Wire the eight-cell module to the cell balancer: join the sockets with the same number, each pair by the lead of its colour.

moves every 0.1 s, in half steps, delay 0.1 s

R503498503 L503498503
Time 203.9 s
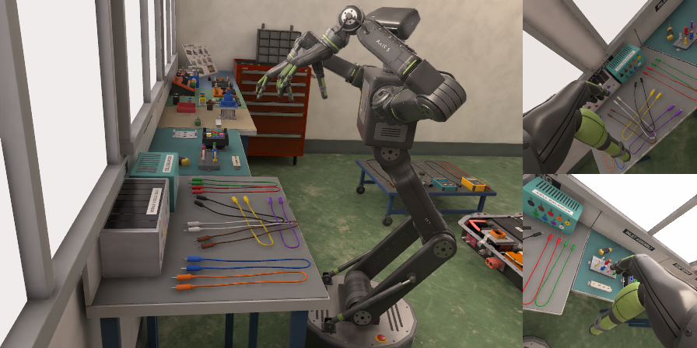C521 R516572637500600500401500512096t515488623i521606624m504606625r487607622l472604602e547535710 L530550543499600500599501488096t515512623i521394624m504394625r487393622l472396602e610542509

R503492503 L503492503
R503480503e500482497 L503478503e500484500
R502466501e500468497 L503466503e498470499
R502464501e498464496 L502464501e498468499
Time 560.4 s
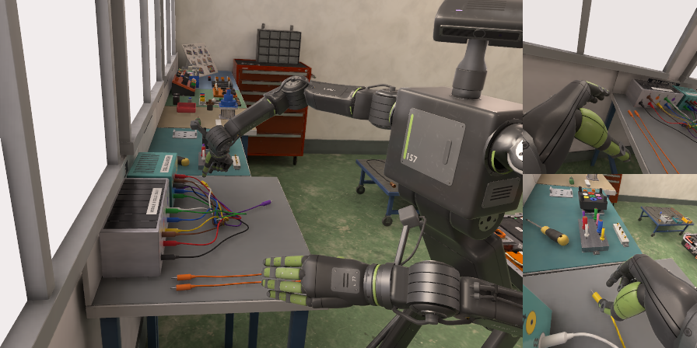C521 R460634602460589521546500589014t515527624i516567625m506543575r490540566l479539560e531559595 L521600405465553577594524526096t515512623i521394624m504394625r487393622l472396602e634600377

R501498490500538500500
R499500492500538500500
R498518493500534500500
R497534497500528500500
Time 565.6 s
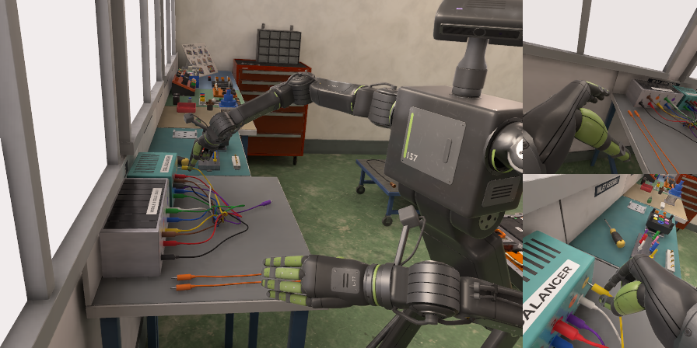C521 R446626594461592492480500598002t517534625i516557625m506545563r490542556l478541551e537557601 L521600405465553577594524526096t515512623i521394624m504394625r487393622l472396602e634600377

hold
Rt499510497i501492498r500501500
Rt500512496i502490497m500500499
Rt500514495i502488495
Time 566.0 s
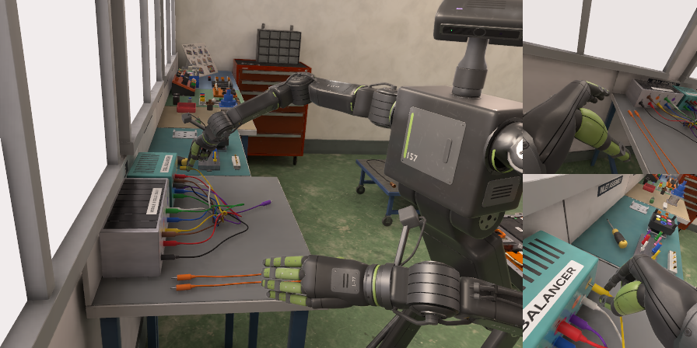C521 R445626593461592491479501598002t517534625i516557625m506545563r490542556l478541551e536557600 L521600405465553577594524526096t515512623i521394624m504394625r487393622l472396602e634600377

R500496500t500510497i502491497l500500499
R497496500t500513496i502489496
R494496500t500512496r500500499
R494496498t501514495i502487495
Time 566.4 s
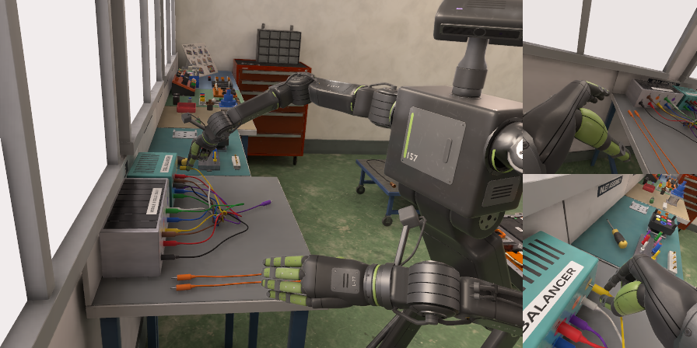C521 R445626593461592491479501598002t516534624i516557625m506545563r490543556l478541551e536557600 L521600405465553577594524526096t515512623i521394624m504394625r487393622l472396602e634600377

R493496496t502517494i502485494
R491498495t503519493i503483493
Rt504521492i504481492
Rt504523491i504479491
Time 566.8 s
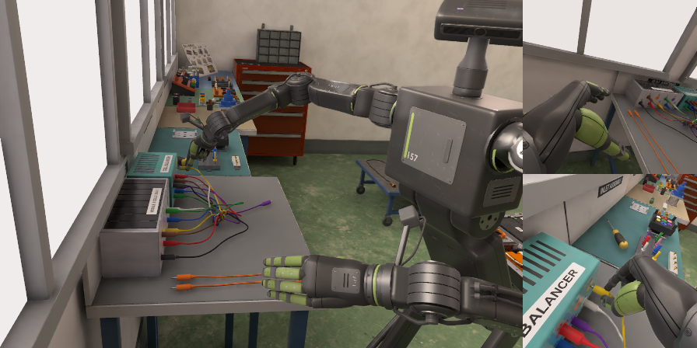C521 R444626593462592491479501598001t515535624i516556625m506545563r490543556l478541550e535557599 L521600405465553577594524526096t515512623i521394624m504394625r487393622l472396602e634600377

R497496497i501479490
Rt500511496i496490495l501500501
Rt501505499i499495498m500500502r500500501
Rt502504499i501496499r500499502
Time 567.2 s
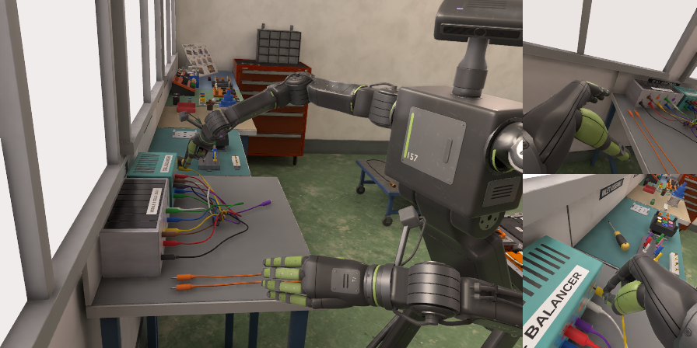C521 R442625593461592491479500598000t514541622i517551623m506545563r490543556l478541551e534557599 L521600405465553577594524526096t515512623i521394624m504394625r487393622l472396602e634600377

Rt502499500i500502500m500499505l500500503
Rt501493501i499509501m500499508r500499505l501498506
Rt501491502i498511502m500499504r500498508l501498507
Rt500492502i498510502m500500502
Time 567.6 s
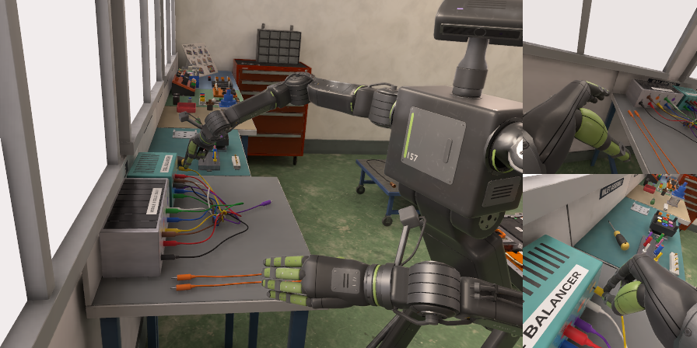C521 R443626593461592491479500598000t515539623i517553624m506544568r490542559l478541554e534557599 L521600405465553577594524526096t515512623i521394624m504394625r487393622l472396602e634600377

Rt500494501i499505501m500500502r500499504l500499502
R506498500500504503500t500498500i500501500r500500502l500500501
R513502500499510507500l500500501
R518504500499514510500t500501500m500500502
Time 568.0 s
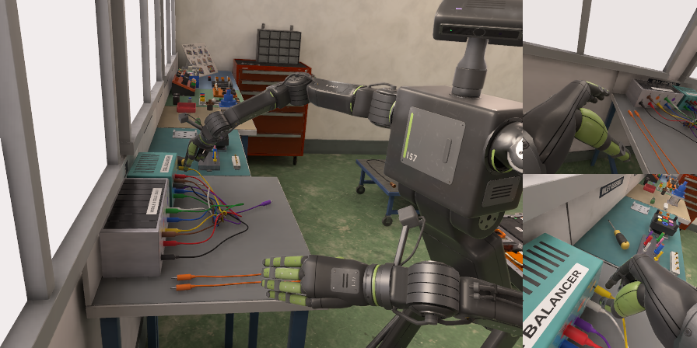C521 R443626593461592492480500598008t515530624i515563626m507544572r490540566l479539559e534557599 L521600405465553577594524526096t515512623i521394624m504394625r487393622l472396602e634600377

R518504500499514510500
R513504500499510507500m500500502
R507500501500506503500
hold
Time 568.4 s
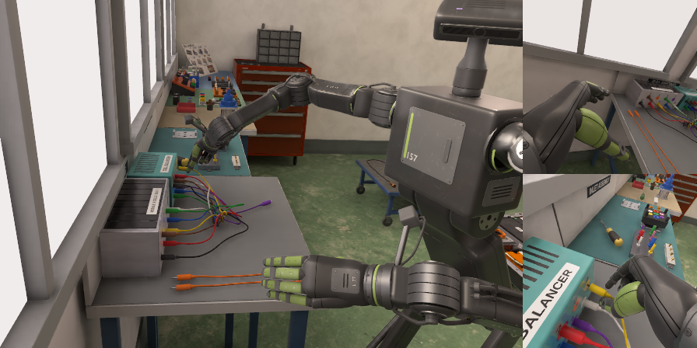C521 R445628593454589495489500599007t515531625i516562626m507544574r490540566l479539560e535558600 L521600405465553577594524526096t515512623i521394624m504394625r487393622l472396602e634600377

hold
hold
R505498494t500506500i500495500
R508498491
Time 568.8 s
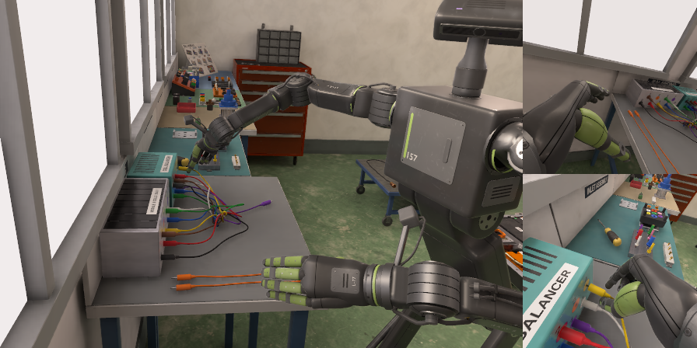C521 R446628593454589496490500600007t515531625i516562626m507544574r490540566l479539560e535558599 L521600405465553577594524526096t515512623i521394624m504394625r487393622l472396602e634600377

Rt500506500i500494500
R504496498t500505500i501494500
Rt500501499i500497499
Rt501509496i502491496m500500499r500500499l500500499
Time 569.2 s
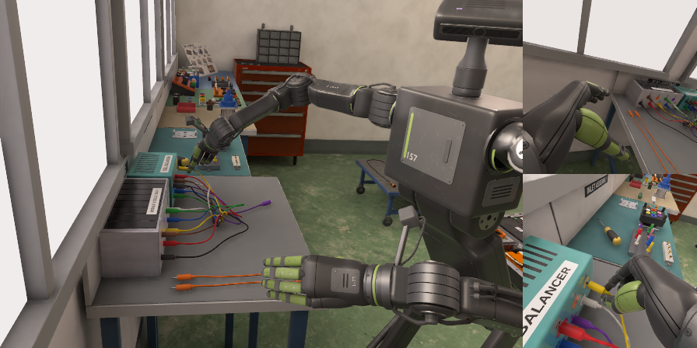C521 R446628592454589496491500600000t515537625i516557626m507544574r490540566l479539560e535558600 L521600405465553577594524526096t515512623i521394624m504394625r487393622l472396602e634600377

Rt501515494i502486494m500500497r500500497l501500497
Rt501517494i502485494
R500496500i503485494m500500497r500500497l501501497
R496494499t501516494m500500497r500500497l501500497
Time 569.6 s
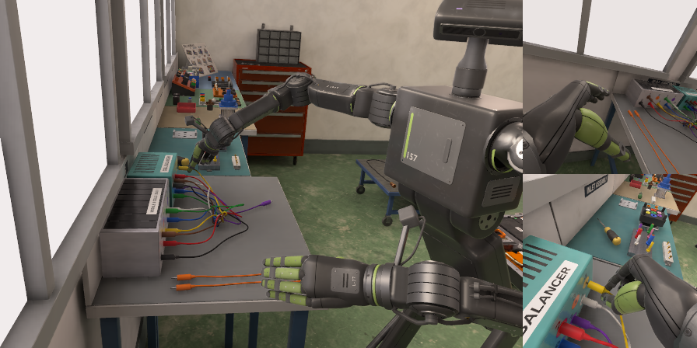C521 R446628592454589496491500600000t516539624i516555625m507544572r490540563l479539557e535558600 L521600405465553577594524526096t515512623i521394624m504394625r487393622l472396602e634600377

R493494499t502517494i503483493m500500497l500500498
R490492497t502520492i503480491m500500497r500500497l500500498
R491494495t503522490i504478489m500500497r500500497l500500498
Rt504525489i505475488m500500497l500501498
